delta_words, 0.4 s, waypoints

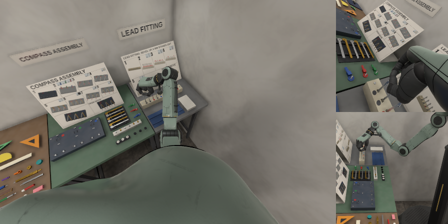R -163 621 560, -23 97 4, -92 -23 31, 0, tips 22 50 127, 26 62 129, 8 54 76, -13 52 68. Base. Head 14 56. Camera 1532, 0 83 56, 100 0 0

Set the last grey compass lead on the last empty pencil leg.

R left 5 down 4 near 1 tipaway 0t504521486i504480485m500499501r500500500 B500500500
